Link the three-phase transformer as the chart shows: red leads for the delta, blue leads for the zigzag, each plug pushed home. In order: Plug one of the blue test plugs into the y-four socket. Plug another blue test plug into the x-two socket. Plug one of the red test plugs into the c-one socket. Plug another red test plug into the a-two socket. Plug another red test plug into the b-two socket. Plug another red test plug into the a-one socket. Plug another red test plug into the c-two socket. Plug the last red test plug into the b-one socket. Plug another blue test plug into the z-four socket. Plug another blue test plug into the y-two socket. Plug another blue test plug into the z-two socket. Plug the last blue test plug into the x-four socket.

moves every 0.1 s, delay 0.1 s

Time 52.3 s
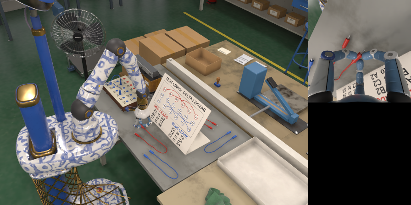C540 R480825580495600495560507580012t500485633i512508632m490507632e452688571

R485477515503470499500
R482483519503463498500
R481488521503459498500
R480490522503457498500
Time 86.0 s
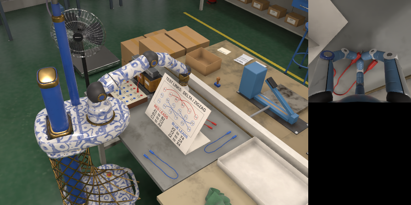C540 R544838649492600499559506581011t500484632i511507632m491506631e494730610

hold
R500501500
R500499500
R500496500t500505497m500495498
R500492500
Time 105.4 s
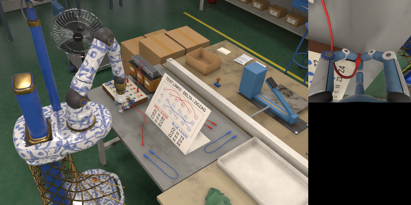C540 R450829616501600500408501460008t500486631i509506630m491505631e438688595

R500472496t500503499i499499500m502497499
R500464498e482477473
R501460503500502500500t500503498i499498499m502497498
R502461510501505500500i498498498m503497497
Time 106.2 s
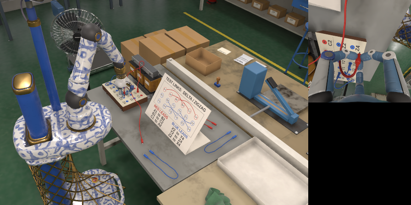C540 R453803626505600503403505477007t500486631i509506630m490505631e426675581

R517495556507525496500i497498498m506497496
R517500558508525495500
R516505556508525496500
R515510553508523496500m505496497
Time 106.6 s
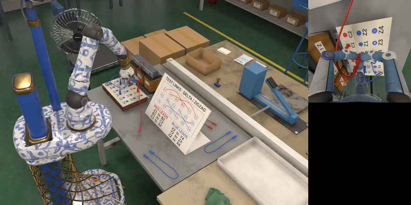C540 R461802649512599508401511513007t500486631i509506630m491506631e425680592

R513517543508519497500e495523534
R510522533507514497500
R506523520504508498500
R503522509502504499500
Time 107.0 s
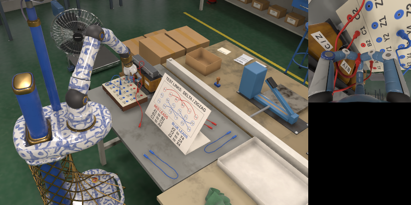C540 R465809666518597513408512538007t500486632i509506630m491506632e424690606

R502517502
R500511500t500504499i497498499m504497497
R500505499t500503499i498499499m503497498
R500502499
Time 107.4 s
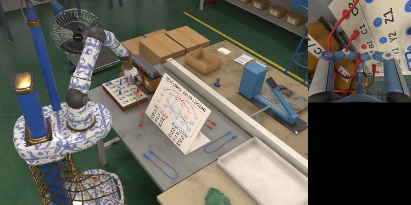C540 R466815667519597513409512540007t500486632i509506631m491506632e425695611

Ri498498499m504497498
hold
hold
R499503499497500503500
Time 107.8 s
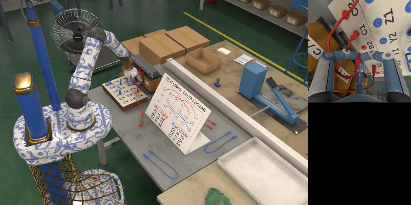C540 R466816667519597513409512540007t500486632i509506631m491506632e425695611

R499506499494500506500
R499509498491501509500
R498510498491501509500
R499510499494500508500
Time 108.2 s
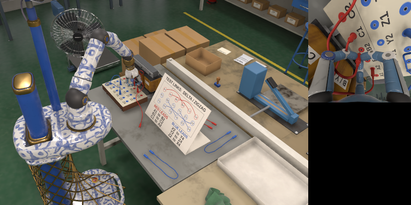C540 R465818666510599504408508539007t500486632i509506631m491506633e429698612

R499509499497500506500t500505498i496498498m505496496
R500506499499500505500i496497497
R500504500500500504500m506496496
R500503500501500503500i496497497
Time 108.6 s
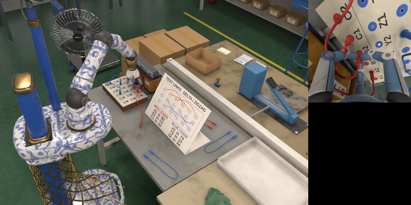C540 R465821666502600500408502539007t500486632i509506631m491506632e434703614

hold
hold
Rt500507496i494496495m508494494
R499503500t500512493i487492490m515491488
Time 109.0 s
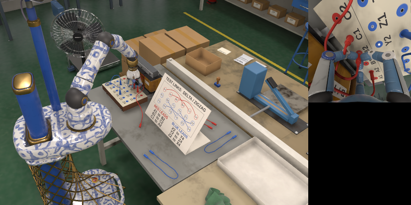C540 R465821666500600501408500539007t500486632i509505631m491506632e436703613

R499504500t500517488i481489482m521487480
R499505500i481488482m521487479
R499507500i480488481
R499508500t500517488
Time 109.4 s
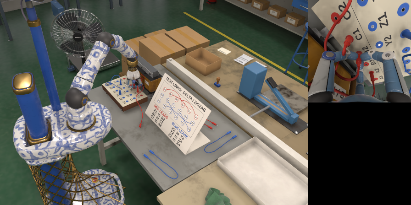C540 R465822666500600501408500539006t500487632i509506631m491506632e436704613

R499509500
R499511500
R499512500
hold
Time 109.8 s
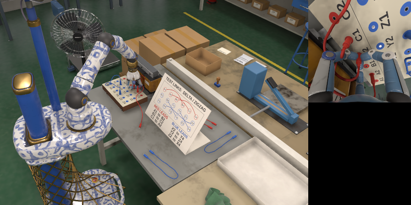C540 R465824666501600501408500539006t500487631i509506631m491506632e436705614

hold
R499507500t500515489i483489484m519488482
R499506500t500506495i493495493m508494491
R499504500t500495500i505502500m495502499
R499500500t500491502i510505502m490505501
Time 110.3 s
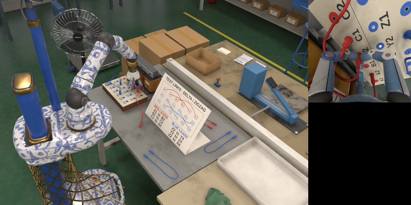C540 R465824666500600501408500539007t500487631i509506630m491506631e436705614

R499494500t500490503i512506504m488506503
R500487500t500492502i509505503
R500480499t500495501i504502501m497502501
R500473499i500501500
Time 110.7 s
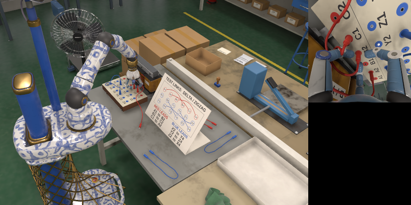C540 R464821666500600501408500539029t500477633i519511633m480512633e436703613

R500465498i499500500m501499500
R501462495501500500500
R502465485503499498500t500502500
R504471473505498497500t500503499
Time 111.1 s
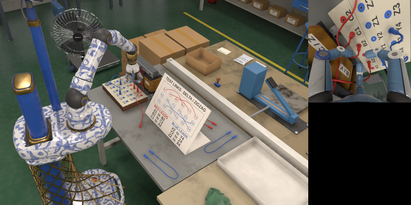C540 R465806665501600502408500539030t500475633i519511633m481511633e434695608

R507482459507497495500
R509493448507496493500
R509502441506495493500t500501500
R510508437505495493500
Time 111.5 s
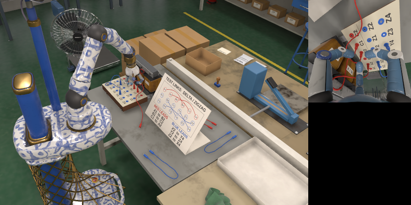C540 R468801644510599514406505534028t500477633i519511633m481511633e430680589

R511513438501495495500
R510516439498495497500
R510519440495495499500
R511522441493496501500e516503489
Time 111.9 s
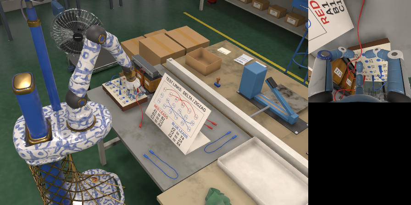C540 R472806622514598515404510527028t500478633i519511633m481511633e431677580

R511526442491496504500e524508492
R510528446491496507500e530513493
R509531452492496508500
R508532460493497507500
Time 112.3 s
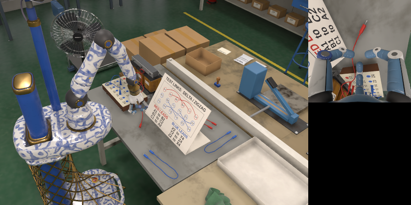C540 R476817598507600506402505520028t500478633i519511633m481511633e441680575

R505530472495498505500
R503525483497499503500
R502518492
R501511498499500500500
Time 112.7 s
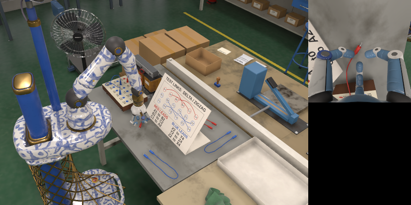C540 R477829588499600500402499517028t500478633i519511633m481511633e454688573

R500505500
hold
R500500500500500500500
hold
hold
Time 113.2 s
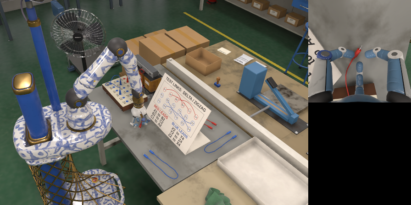C540 R477831588499600499402500517028t500478633i519511633m481511633e456690575

R500502502
R500504503
R501507504501501500500
R501510503
R500511502
